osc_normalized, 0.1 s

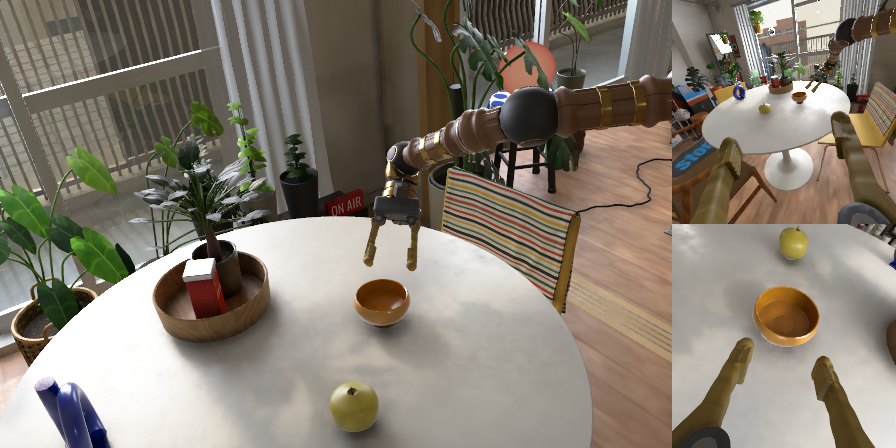R 485 -583 804, 59 48 -65, 63 -77 0, 68. L 382 105 998, 37 -92 -13, -92 -38 11, 100. Camera 1012 194 1463, -41 -75 -52, -84 53 -11

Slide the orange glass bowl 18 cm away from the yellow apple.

[0.024, 0.022, -0.069, 0.000, 0.000, 0.000, -0.36, 0.000, 0.000, 0.000, 0.000, 0.000, 0.000, -1.00]
